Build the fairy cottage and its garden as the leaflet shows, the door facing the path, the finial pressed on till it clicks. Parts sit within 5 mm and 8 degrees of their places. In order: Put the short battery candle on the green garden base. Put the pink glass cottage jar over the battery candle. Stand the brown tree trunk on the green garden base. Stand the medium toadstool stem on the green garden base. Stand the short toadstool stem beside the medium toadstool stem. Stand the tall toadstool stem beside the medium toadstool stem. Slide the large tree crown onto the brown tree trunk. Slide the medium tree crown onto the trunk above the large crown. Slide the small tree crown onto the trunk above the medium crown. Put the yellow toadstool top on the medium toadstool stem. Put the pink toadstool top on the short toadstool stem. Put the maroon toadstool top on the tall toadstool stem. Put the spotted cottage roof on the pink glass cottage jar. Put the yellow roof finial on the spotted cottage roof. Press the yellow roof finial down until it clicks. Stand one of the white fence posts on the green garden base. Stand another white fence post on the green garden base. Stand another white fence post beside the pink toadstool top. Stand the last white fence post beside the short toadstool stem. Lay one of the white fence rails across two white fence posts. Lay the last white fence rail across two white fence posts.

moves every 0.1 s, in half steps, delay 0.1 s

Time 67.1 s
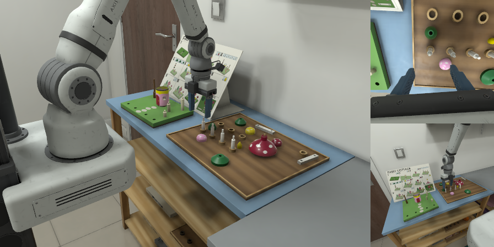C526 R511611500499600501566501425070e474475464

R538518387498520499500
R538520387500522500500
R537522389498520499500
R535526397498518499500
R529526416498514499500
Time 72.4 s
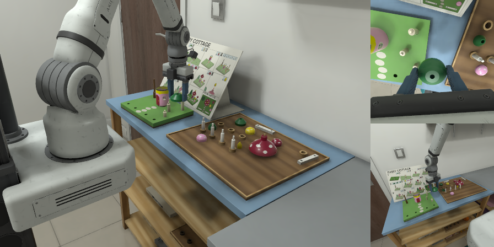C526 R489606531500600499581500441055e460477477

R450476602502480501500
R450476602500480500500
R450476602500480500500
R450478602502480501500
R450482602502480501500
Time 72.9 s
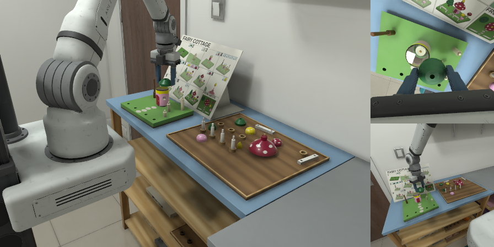C526 R476600556500600499590500456055e453483488

R452490599502482501500
R453496593500482500500
R462508575500486500500
R473518553502490501500
R487524529502494501500
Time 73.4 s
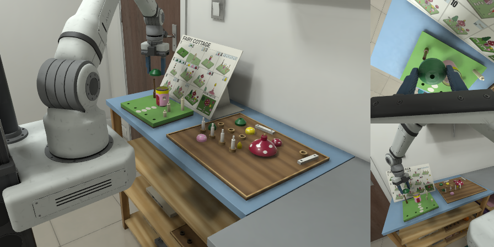C526 R465598580500600499596500471055e448495500

R495520513
R498512504
hold
hold
hold
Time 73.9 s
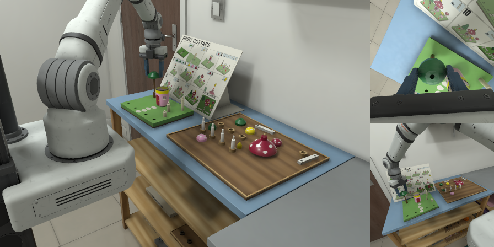C526 R463602584499600500596501473055e447499503

R500500500
R500504500
R498514499
R499522497
R499524497
R501532498
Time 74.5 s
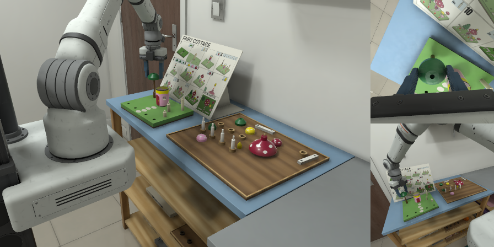C526 R463604584499600500596501473055e447500504

R500546500
R500556500
R500552500
R500540500
R500528500
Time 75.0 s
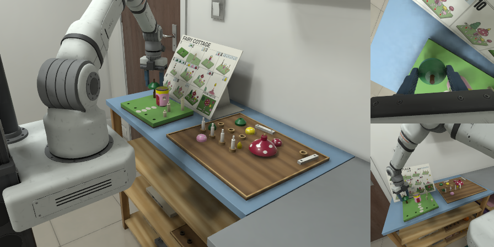C526 R463615584499600500596501473055e448506507

R500516500
hold
hold
hold
R500500500
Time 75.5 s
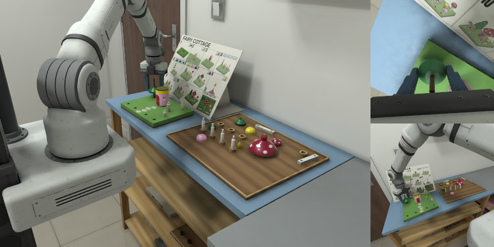C526 R463619584499600500596501473055e448508508

R500500500500500500515
hold
hold
hold
hold
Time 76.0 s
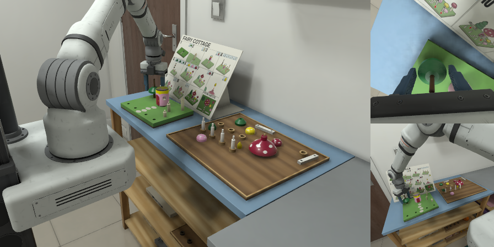C526 R463619584499600500596501473068e448508509

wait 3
R500480500
R501460498
R505436491
R511428479
R523430464500502500500
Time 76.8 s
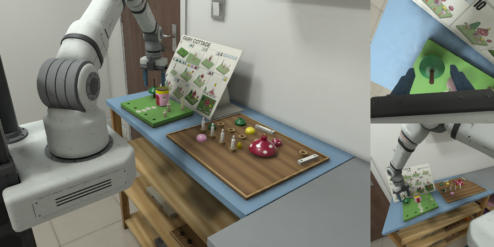C526 R463613583499600500596501473070e448504506

R535442448
R551462432500504500500
R562476419500504500500
R572492411498504499500
R581504411498504499500
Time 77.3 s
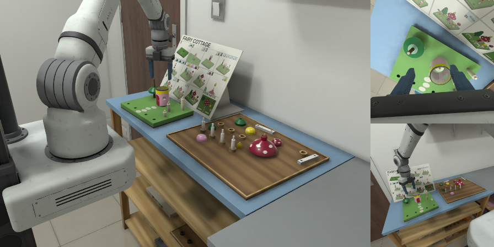C526 R473600570499600501596501471070e452490495

R587514414498506499500
R591518419500506500500
R594520422500506500500
R598520427
R602522433498504499500
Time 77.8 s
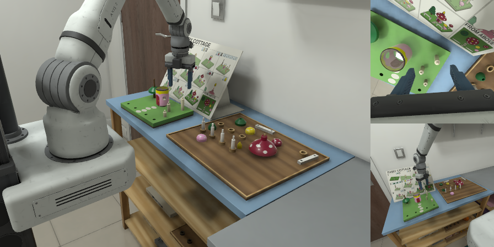C526 R494603548499600500594501467070e463484485

R605522439498504499500
R609520446499506497500
R611520449
R613524455500504500500
R614528462500506500500
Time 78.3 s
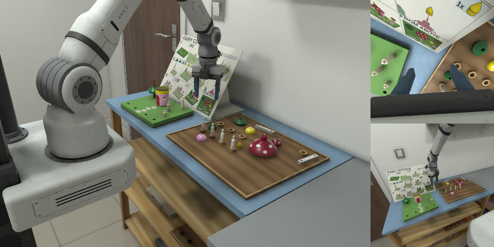C526 R521608534500600500593500463070e477488479

R612534470
R605536475499504497500
R583540482
R558538487
R532534494501502498500
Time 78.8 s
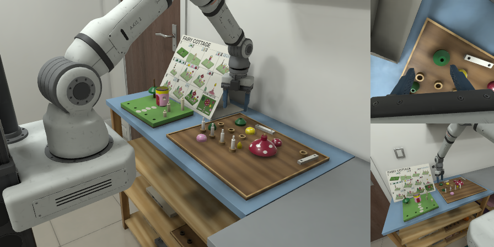C526 R548618526499600500592500460070e495502478

R514524498
R504514500
R500504500
hold
hold
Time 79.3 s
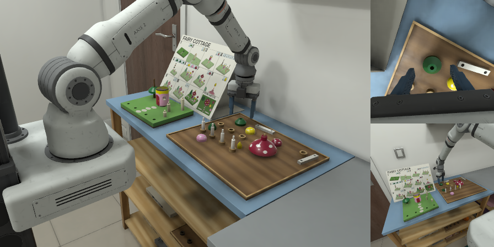C526 R552622525500600500591500459070e497505478

hold
R500514500500500500488
R498526499
R498536499
R500532500
R500526500
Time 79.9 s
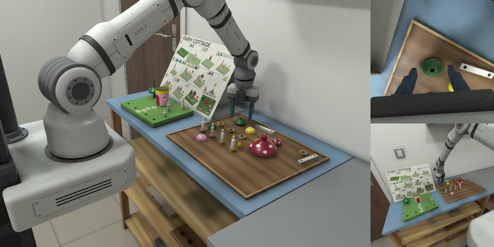C526 R551627525500600500591500459058e498507479

R500518500
R500510500
hold
hold
hold
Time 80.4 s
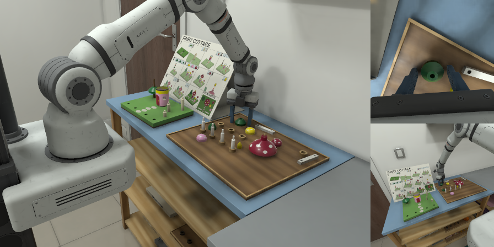C526 R551631525500600500591500459058e499510480

R500498500500500500460
R500500500500500500460
R500500500500500500460
R500500500500500500460
R500498500500500500490
R500498500500500500490
R498500499500500500490
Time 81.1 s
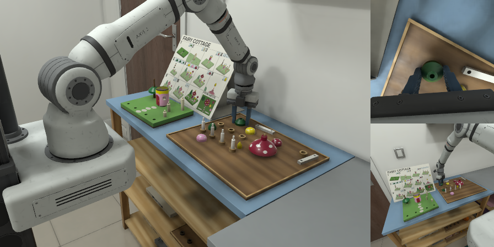C526 R551631525500600500591500459042e499510480

R498500499
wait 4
R500482500
R496462500
R483438503
R469430504
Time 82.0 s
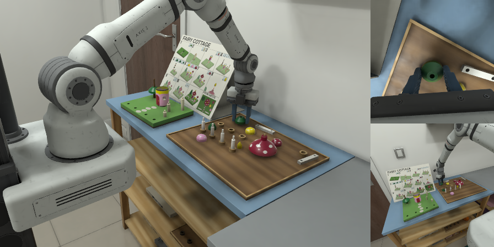C526 R551628525500600500591500459042e498507479

R451428508499498502500
R433436513499496502500
R414446519
R401454526500496500500
R394464531500496500500
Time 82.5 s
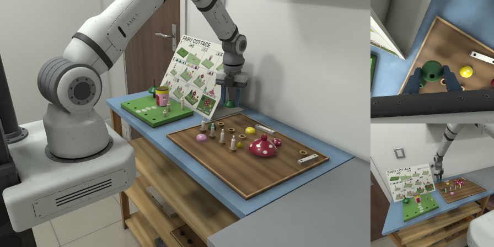C526 R538612528500600500592500461042e487493477

R393474537500496500500
R393482542499496502500
R393484546499494502500
R397486553
R398486558502496501500
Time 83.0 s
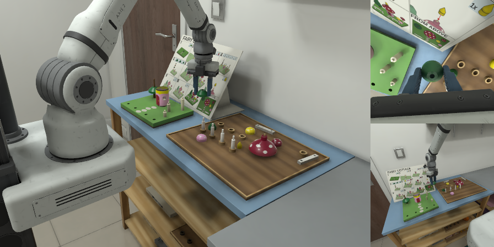C526 R511605538500600500593500464042e472485480

R402486564502496501500
R405484568502494501500
R409486572
R412486579500496500500
R417488583499496502500
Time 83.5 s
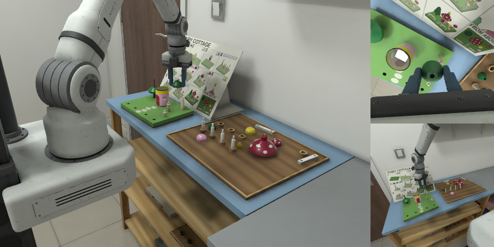C526 R487601554501600500595500468042e459484487

R422488586502494501500
R428494587502494501500
R434498585
R447504572
R464508553502498501500
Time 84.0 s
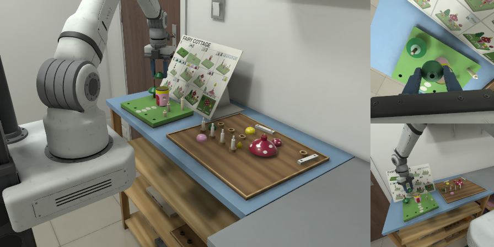C526 R468599575500600500596500472042e449492497

R479512532
R488514519
R494510508
hold
hold
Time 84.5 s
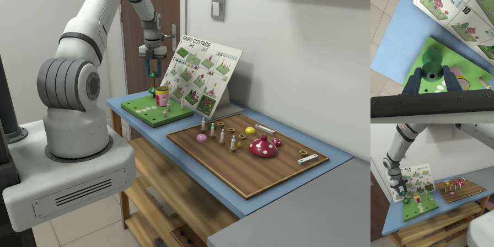C526 R462602583500600501596500473042e447498503

R500508500
R501516503
R501520503
R501516503
R500522500
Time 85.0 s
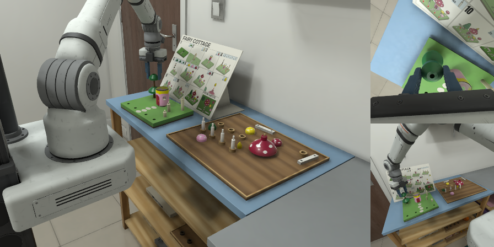C526 R462605584500600501596500473042e447500504

R500532500
R498538499
R500532500
R500522500
R500516500
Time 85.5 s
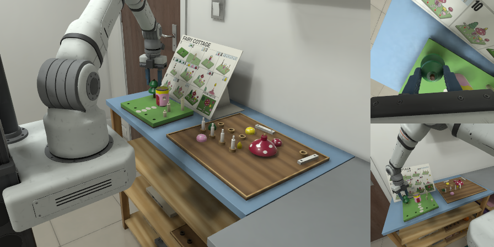C526 R462613584500600501596500473042e447503506

R500510500
hold
hold
R500502500500500500516
hold
hold
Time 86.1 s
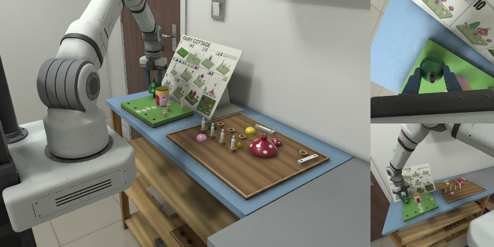C526 R463614584500600501596500473042e448505507

hold
hold
hold
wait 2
R500482500
R501464498
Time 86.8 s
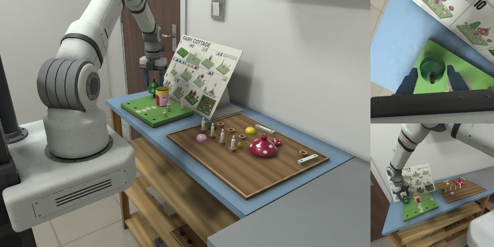C526 R462614584500600501596500473058e448505507

R506444492
R515438480500502500500
R529444465500506500500
R543460450498508499500
R559478433498512499500
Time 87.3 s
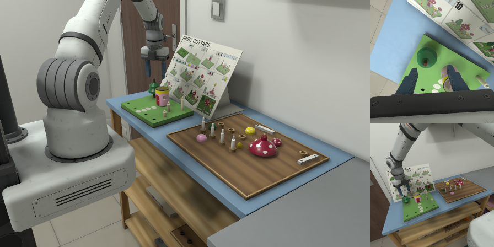C526 R466601579500600501596500470058e448496501

R569492423499514502500
R575506415499514502500
R576514413500514500500
R576520413498516499500
R576520413498516499500
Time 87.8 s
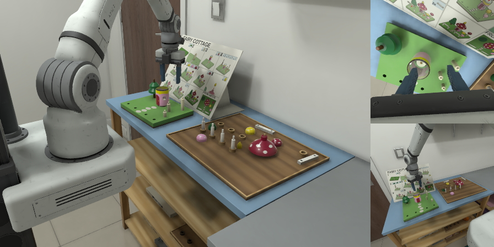C526 R484602559500600501591501460058e456487491

R575522415498514499500
R575524415498514499500
R573524414500514500500
R575524415500516500500
R575526415498516499500
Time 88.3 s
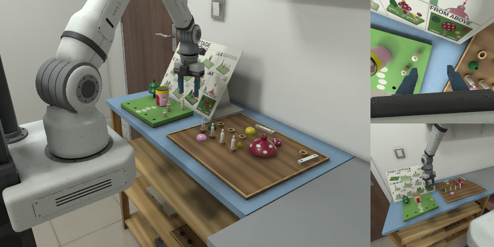C526 R503607538500600501586501448058e467483482

R574530417498514499500
R569536418498512499500
R562540426500512500500
R549542444500510500500
R534538464500508500500
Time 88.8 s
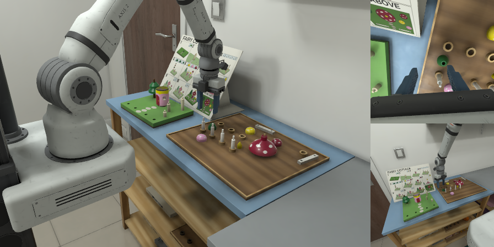C526 R520616518499600500579501438058e479485475

R517532480
R507524490
hold
R500504500
hold
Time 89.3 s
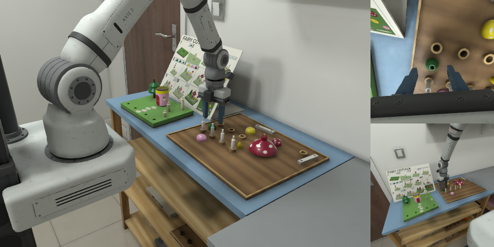C526 R523622514499600500577500437058e484489475

hold
R500514500498500499488
R500528500
R499536502500500500500
R500532500
R500526500
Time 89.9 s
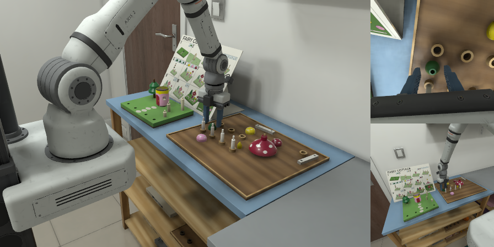C526 R523628515500600499577500437046e486492477

R500518500
R500510500
hold
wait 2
R500500500500500500460
R500500500500500500460
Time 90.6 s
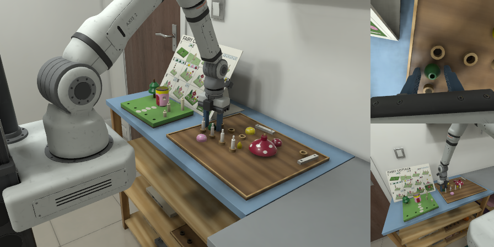C526 R523631514500600500577500437046e487494478

R500500500500500500460
R500498500500500500460
hold
hold
hold
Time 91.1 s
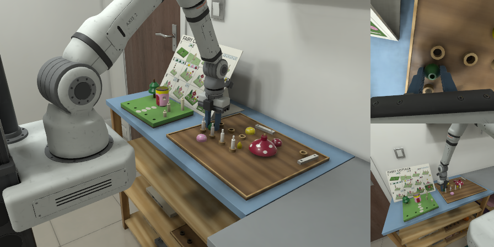C526 R523631514500600500577500437030e487494478

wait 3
R497482501
R495462506
R485440517500498500500
R471432530500494500500
R454432551500490500500
R441438567500488500500
